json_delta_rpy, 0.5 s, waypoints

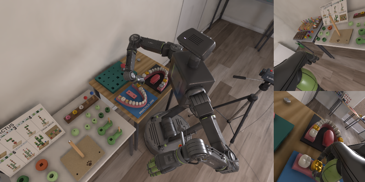R 309 -207 66, 0 0 -100, -88 -48 0, 16, tips 15 26 124, 15 68 126, 7 45 62, -10 43 56, -22 42 50. L 334 487 327, 0 0 -100, -100 0 0, 96, tips 15 12 123, 21 -106 124, 4 -106 125, -13 -107 122, -28 -104 102. Base. Camera 487 647 1124, -12 -59 -80, -98 18 1

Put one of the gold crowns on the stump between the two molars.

{"right": {"position": {"x": 0.0, "y": 0.0, "z": -12.0}, "rotation": {"roll": 0.1, "pitch": -0.1, "yaw": 0.9}, "grip": 0.00, "thumb": {"thumb_x": 0.9, "thumb_y": 10.8, "thumb_z": -2.6}, "index": {"index_x": 1.3, "index_y": -10.8, "index_z": -3.0}, "middle": {"middle_x": 0.0, "middle_y": -0.8, "middle_z": 0.5}, "ring": {"ring_x": -0.3, "ring_y": -0.6, "ring_z": 0.3}, "little": {"little_x": 1.1, "little_y": -1.8, "little_z": 1.4}}, "left": {"position": {"x": -0.3, "y": -0.4, "z": 1.1}, "rotation": {"roll": 0.1, "pitch": -0.1, "yaw": 0.0}}}
